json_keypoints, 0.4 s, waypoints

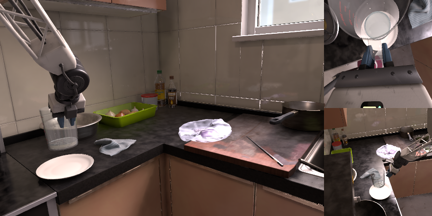R 431 344 208, 11 55 -83, 98 -19 0, 22. Camera 92 -402 413, 71 66 -23, 67 -74 -5
{"arm": {"points": [418.2, 278.6, 307.8, 410.3, 348.3, 208.2, 451.5, 340.3, 208.2]}}

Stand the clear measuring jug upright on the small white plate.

{"arm": {"points": [411.2, 270.0, 247.9, 414.7, 339.8, 149.8, 434.4, 336.0, 149.9]}}
